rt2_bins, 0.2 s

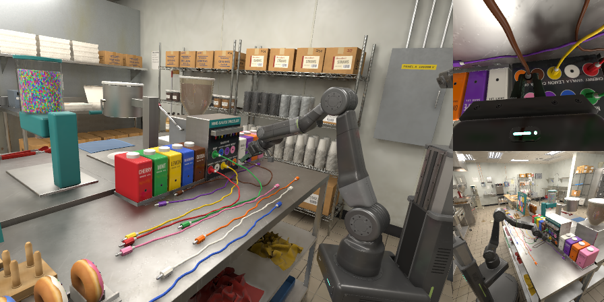R 513 -458 88, 58 -40 -71, 57 83 0, 16. Base. Camera 508 891 471, 7 -97 -25, -99 -9 7

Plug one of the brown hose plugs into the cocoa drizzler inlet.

0 142 134 111 127 127 137 254 128 128 128
